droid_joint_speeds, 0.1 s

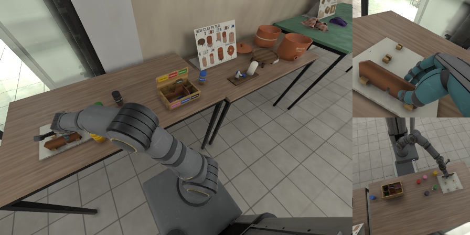R joints -45 34 -4 85 -23 21 69, 510 395 63, 1 39 -92, 100 0 1, 18, tips 13 23 104, 18 55 105, 4 53 105. Torso joints 430. Base. Camera 4 122 594, 52 -30 -80, -50 -86 0

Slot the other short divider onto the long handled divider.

[0.00, 0.00, 0.00, 0.00, 0.00, 0.00, 0.00, 0.86, 0.000, 0.011, 0.000, 0.000, -0.012, 0.000, 0.000, -0.015, 0.000, 0.000, 0.000, 0.000, 0.00]
